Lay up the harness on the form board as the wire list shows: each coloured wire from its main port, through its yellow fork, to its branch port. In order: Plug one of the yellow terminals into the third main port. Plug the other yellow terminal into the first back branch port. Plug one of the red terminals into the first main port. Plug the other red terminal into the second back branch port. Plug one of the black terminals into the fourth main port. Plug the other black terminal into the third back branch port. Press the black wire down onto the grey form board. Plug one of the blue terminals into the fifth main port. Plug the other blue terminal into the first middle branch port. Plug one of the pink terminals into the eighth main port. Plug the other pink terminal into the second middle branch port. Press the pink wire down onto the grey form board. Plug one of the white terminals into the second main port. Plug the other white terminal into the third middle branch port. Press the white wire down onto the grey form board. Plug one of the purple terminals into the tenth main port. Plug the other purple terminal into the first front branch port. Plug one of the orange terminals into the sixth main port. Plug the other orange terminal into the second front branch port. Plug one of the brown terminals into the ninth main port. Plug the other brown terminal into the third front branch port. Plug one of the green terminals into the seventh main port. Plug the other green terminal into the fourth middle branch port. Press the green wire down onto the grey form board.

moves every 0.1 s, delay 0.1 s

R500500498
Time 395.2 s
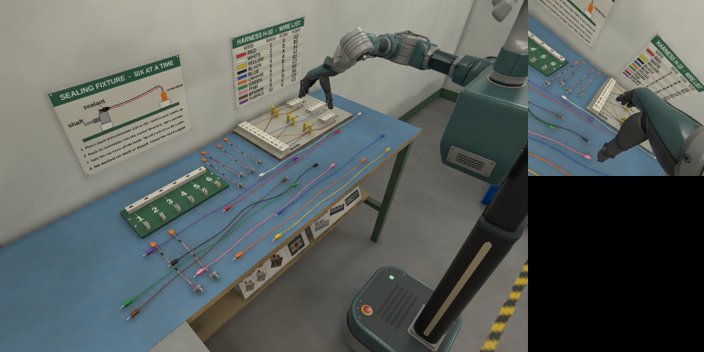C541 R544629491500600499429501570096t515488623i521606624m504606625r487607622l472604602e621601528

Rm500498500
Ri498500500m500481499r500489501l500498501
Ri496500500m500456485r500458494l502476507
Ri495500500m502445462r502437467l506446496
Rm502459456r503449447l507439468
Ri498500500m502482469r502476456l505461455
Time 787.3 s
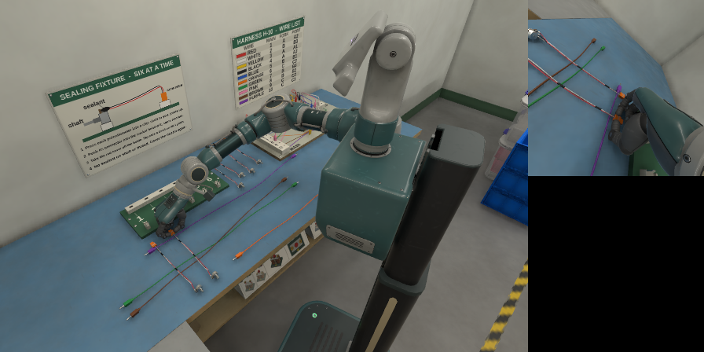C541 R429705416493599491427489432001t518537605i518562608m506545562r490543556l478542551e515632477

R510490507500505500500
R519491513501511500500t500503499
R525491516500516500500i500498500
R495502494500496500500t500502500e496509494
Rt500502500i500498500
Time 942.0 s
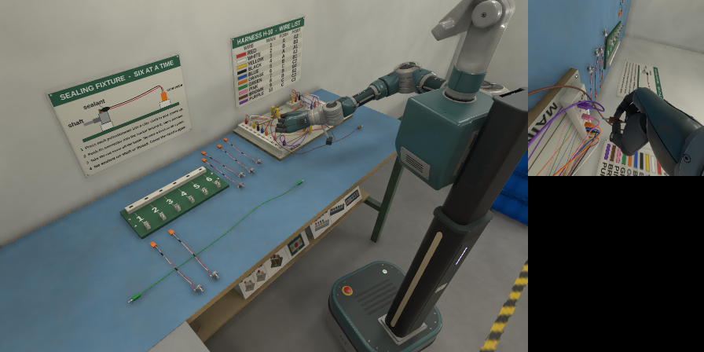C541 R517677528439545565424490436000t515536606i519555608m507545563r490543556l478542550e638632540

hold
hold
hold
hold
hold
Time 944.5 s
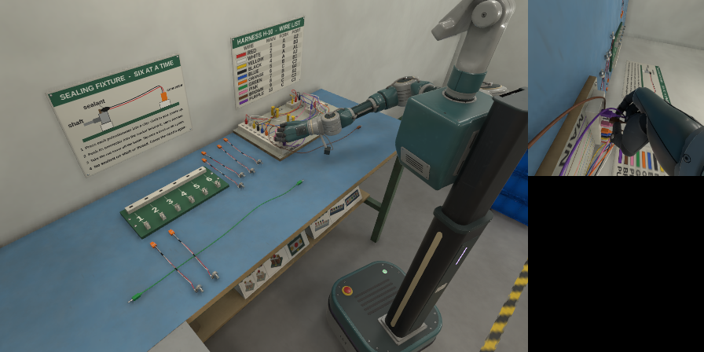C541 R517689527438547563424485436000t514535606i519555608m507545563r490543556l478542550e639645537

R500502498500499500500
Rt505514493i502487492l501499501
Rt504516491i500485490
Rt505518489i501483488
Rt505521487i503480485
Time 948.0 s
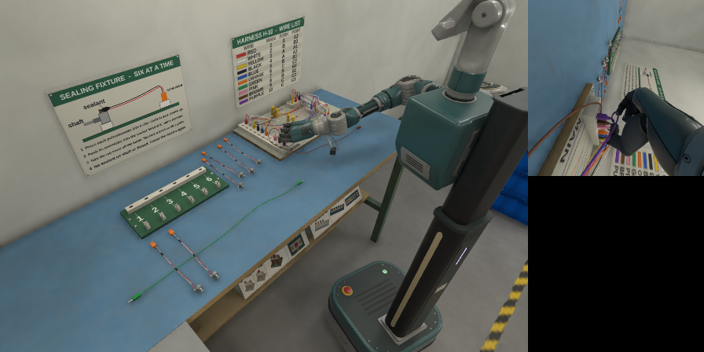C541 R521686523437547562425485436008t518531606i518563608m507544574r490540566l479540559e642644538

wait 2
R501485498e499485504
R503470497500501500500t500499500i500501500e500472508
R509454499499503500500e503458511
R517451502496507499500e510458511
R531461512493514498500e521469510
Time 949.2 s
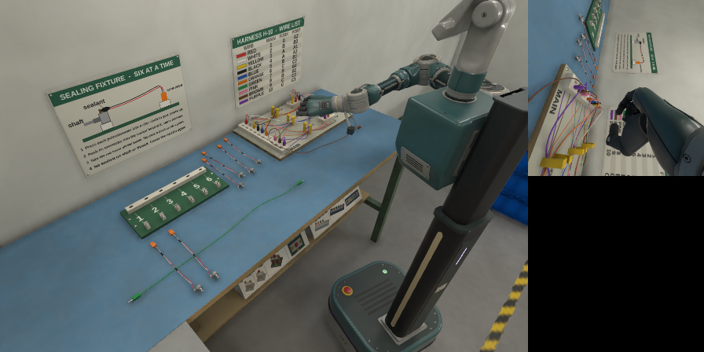C541 R547666535465562570406477473009t518530606i518564608m507543574r490540566l479540559e660626545

R549503528488526497500e532499501
R550503529488526497500e530498499
R549502529488525497500e530496498
R549502529487525497500e532496497
R550504529487526497500e531495496
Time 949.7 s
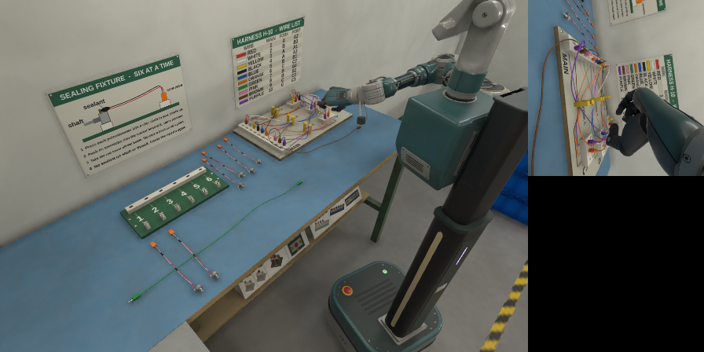C541 R574668548497578563404481520009t518530606i518564608m507543574r490540566l479540559e676625544

R550509529488526497500e531498495
R548518527488525497500e528502494
R546528525488523498500
R542538523489521498500
R537543520491519498500
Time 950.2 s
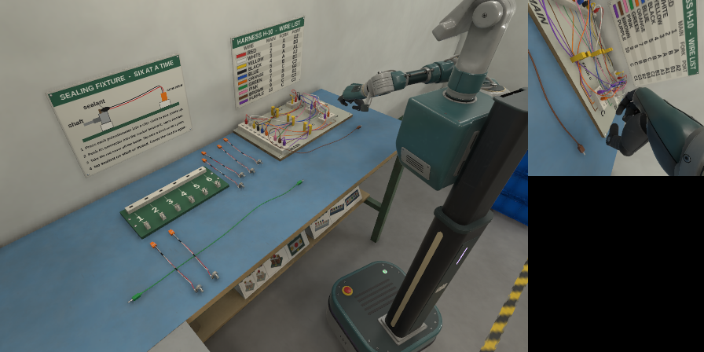C541 R600677561522589540421493561009t518530606i518564608m507543574r490540566l479540559e690627540

R530541515493516498500
R522532510495512498500
R512517505497507499500
R504506501
hold
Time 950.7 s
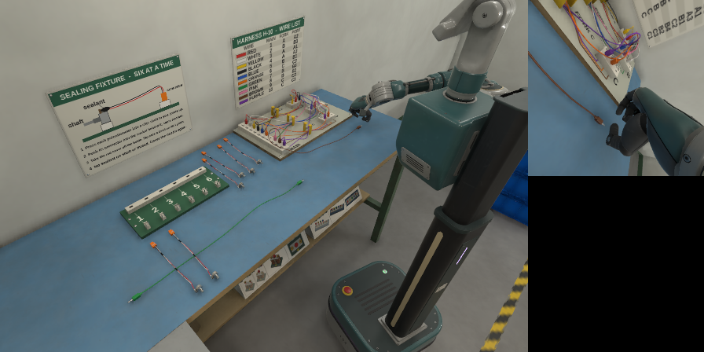C541 R612693566532592525436501576009t518530606i518564608m507543574r490540566l479540559e694633538

hold
R499505499505500494500e491501503
R499511499510500489500e479503506
R498516497512499486500
R498516498512499486500
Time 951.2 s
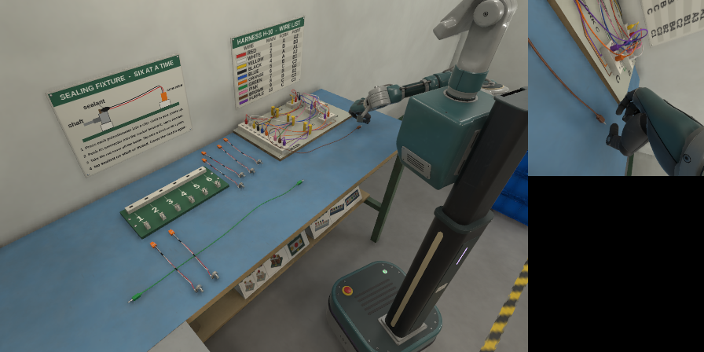C541 R612696567542584534435501576009t518530606i518564608m507543574r490540566l479540559e687634540

R499517498512500486500
R499517498511500488500
R500516498507500492500
R500513498
R500508499
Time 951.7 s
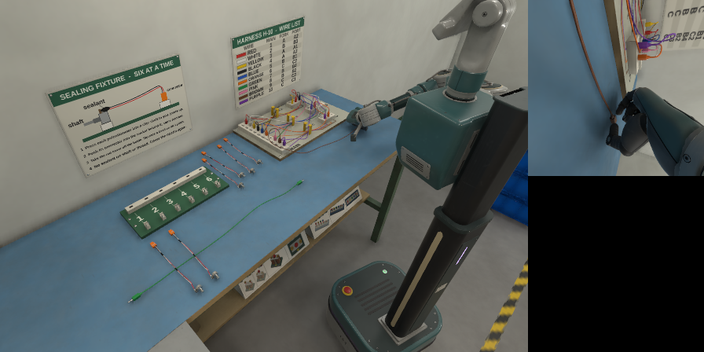C541 R613704567555570545435502576009t518530606i518564608m507543574r490540566l479540559e678640541

hold
hold
R500501498t500502501i500498501
Rt500505501i500495501
hold
R500501498i501494500
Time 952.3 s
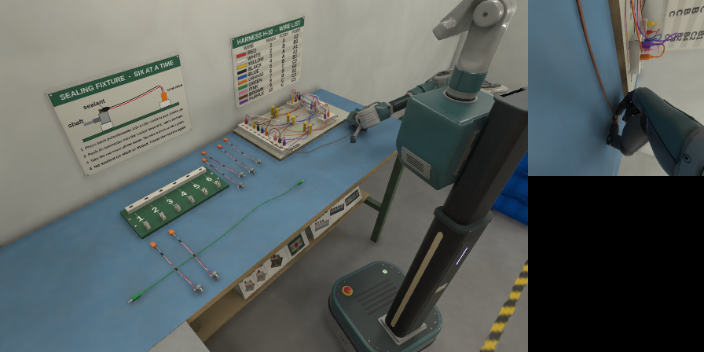C541 R612704567555570545435501576006t517533607i518563609m507543574r490540566l479540559e678640541

Ri501494499
Ri501494499
Rt500501499i501494499
Rt500502500i501494500
Rt501502498i501496498r500500499
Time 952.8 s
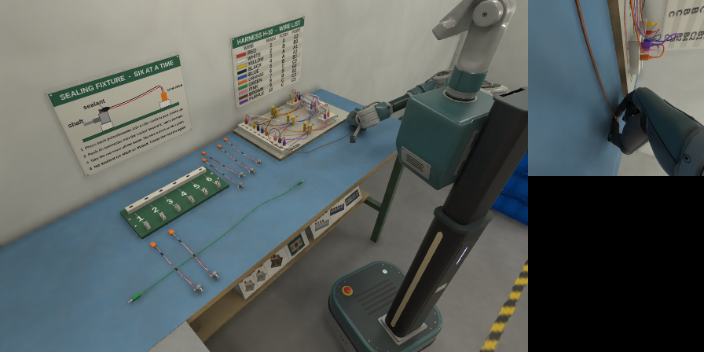C541 R612704567555570545435501576001t517535607i518558609m507543574r490540566l479540559e678640541

R501502498t502511493i503488492m500500497r500500497l500500498
Rt503519487i504481485
R500496497t502520486i502480485m500500497r500500497l500500497
R499488496t503521486i500480486m500500497r500500497
R497472498499500501500t503520488m500500497r500500497l501501498e504483504
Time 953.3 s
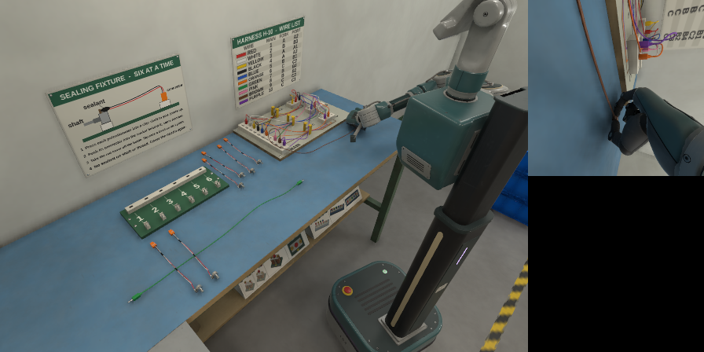C541 R613703567555570545435502576000t516536605i520557608m507543571r490540563l479540557e678639541

R495463496499500502500t504515491i503483489m500500497r500500497l501501498
R490456491497501505500t504511494i503487492m500500497r500500497l500501498
R482450484495502509500t503509495i502489493m500500497l500500498
R476445479493502512500m500500497r500501497l500500498e493481504
R474444475492502513500t502511494i503488493m500500497l500500498e489480504
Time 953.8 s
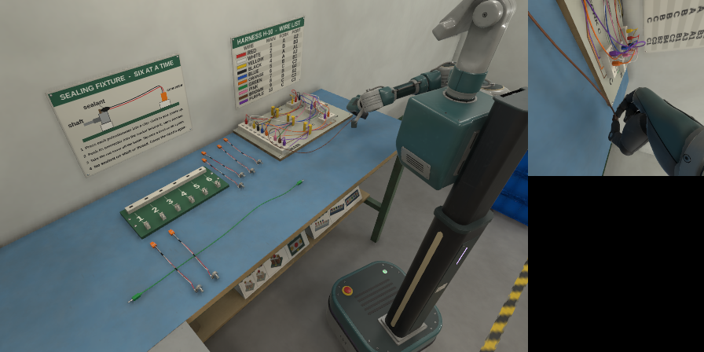C541 R607682563549577541437499577000t517536606i518556608m507544566r490540559l479541553e678630543

R474444475492503513500t502513492i503486491m500501498l500501498e486481504
R474444475491503513500t503516490i504484489m500501498r499501499e483483503
R474444475491503514500t503518488i504483487m500501499l500501499e483481503
R474444475492503514500t503520487i505481486r499501499
R473446474492503513500t503522485i505479484r500501499
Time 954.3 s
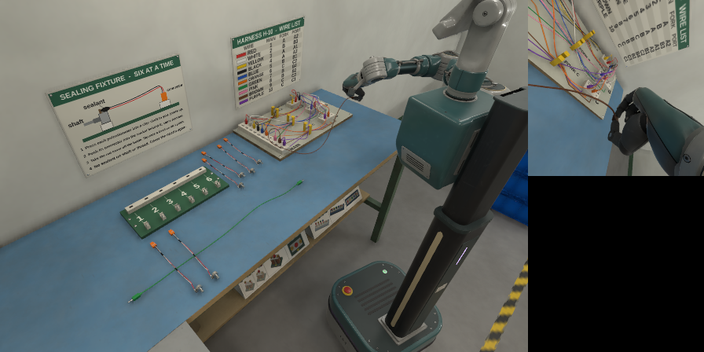C541 R593655550529592527441496581000t518536606i518556608m507545563r490542557l478542551e669620545

R472447473492502513500t502518488i504482487m500501499e484445497
R471450470492502513500t501514492i503486491m500501498r500501498l500501499e487436494
R471450468492503513500t501511494i502488493r500501499e484451493
R469455465491502513500t501510494i502489493l500500499e480466492
R468456465492503513500m500500501l500499500e477468490
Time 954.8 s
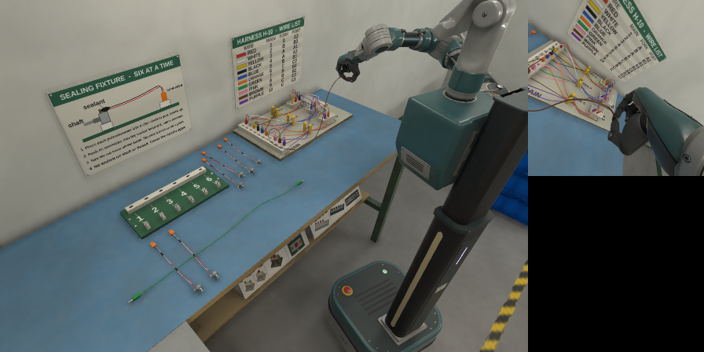C541 R577629536508599513446493584000t518536606i522556608m507546561r490543555l478543550e659597542

R468458463493503513500e474474490
R467461460492502512500t502510495e469481489
R466463459492502512500
R465463459493502512500e471477484
R466463459493502513500e481462477
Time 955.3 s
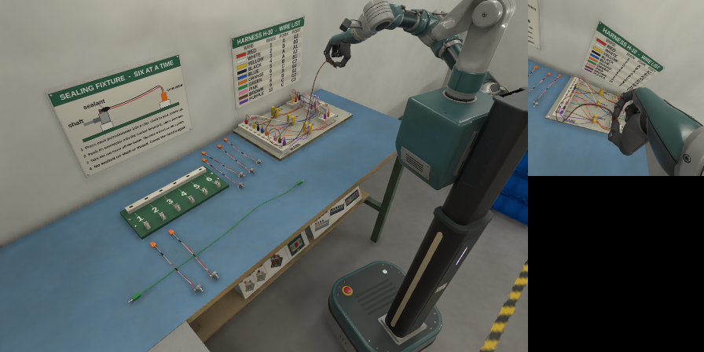C541 R559609517487599500451493587000t518536606i522556608m507546562r490543555l478542550e644585536

R466463459493502513500t503512493i500488491l501500501e484460474
R467463459493502512500t503514492i500486490m500499501r500500501e479471476
R466464460493502512500t503517490i502484488e472482477
R464462466492502514500t502519488i504482487e473487479
R462459474491503516500t503521486i505481485e477491481
